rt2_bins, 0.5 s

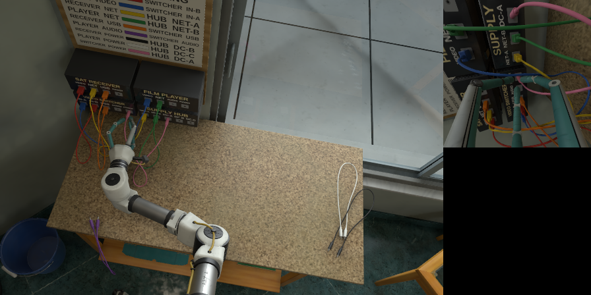R 762 120 196, 96 12 -26, -27 58 -77, 18, tips 0 -15 200, 13 7 200, -14 8 200. Base. Camera 99 -202 1419, 45 -3 -89, 11 -99 8

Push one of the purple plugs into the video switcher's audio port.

0 70 119 154 128 128 128 230 128 128 128 128 128 128 128 128 128 128 128 128
